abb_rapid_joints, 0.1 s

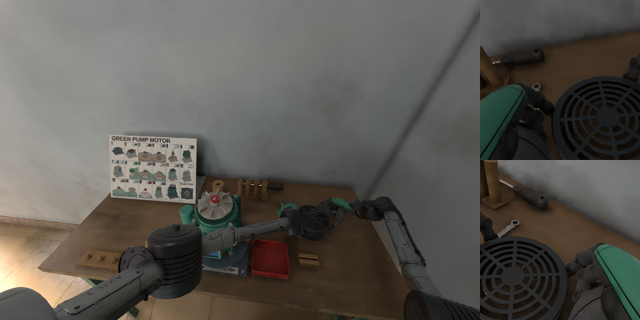R joints 36 15 10 46 49 -64 -37, 585 -280 37, -10 41 -91, 97 26 2, 43, tips 11 7 124, 13 87 125, 6 44 69, -10 40 61, -21 40 55. L joints 55 -10 -86 44 13 -45 105, 557 -169 36, 11 -41 -91, -97 -25 0, 46, tips 12 -5 124, 13 -87 125, 7 -44 68, -9 -40 61, -21 -39 55. Torso joints 336. Base. Camera 108 10 649, 81 9 -58, 11 -99 0
T_ROB_R: MoveAbsJ [35.8,14.8,10.1,46.4,49.4,-64.4,-37.2], vmax, fine, tool0;
T_ROB_R: g_MoveTo 43.3;
T_ROB_R: Set_thumb [11.0,7.3,124.0];
T_ROB_R: Set_index [13.2,87.4,125.2];
T_ROB_R: Set_middle [6.4,43.6,68.9];
T_ROB_R: Set_ring [-9.8,40.0,60.9];
T_ROB_R: Set_little [-21.0,40.1,55.0];
T_ROB_L: MoveAbsJ [54.7,-9.8,-85.5,43.6,13.0,-44.7,104.9], vmax, fine, tool0;
T_ROB_L: g_MoveTo 45.5;
T_ROB_L: Set_thumb [11.6,-5.0,123.9];
T_ROB_L: Set_index [13.5,-87.0,125.0];
T_ROB_L: Set_middle [6.6,-44.1,68.4];
T_ROB_L: Set_ring [-9.4,-39.8,60.6];
T_ROB_L: Set_little [-20.5,-39.3,54.6];
Set_torso [336.1];
Set_base [0.0,0.0,0.0];

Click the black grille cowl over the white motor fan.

T_ROB_R: MoveAbsJ [35.7,14.5,10.0,46.3,49.6,-64.5,-37.2], vmax, fine, tool0;
T_ROB_R: g_MoveTo 28.8;
T_ROB_R: Set_thumb [17.0,10.3,125.0];
T_ROB_R: Set_index [15.2,84.4,126.1];
T_ROB_R: Set_middle [6.4,43.6,65.9];
T_ROB_R: Set_ring [-9.8,41.0,58.9];
T_ROB_R: Set_little [-20.9,40.1,53.6];
T_ROB_L: MoveAbsJ [54.7,-10.5,-85.5,42.8,12.9,-44.0,104.9], vmax, fine, tool0;
T_ROB_L: g_MoveTo 30.5;
T_ROB_L: Set_thumb [16.7,-8.3,124.8];
T_ROB_L: Set_index [14.5,-86.0,126.0];
T_ROB_L: Set_middle [6.6,-43.1,68.4];
T_ROB_L: Set_ring [-9.6,-40.0,60.8];
T_ROB_L: Set_little [-21.4,-40.0,54.9];
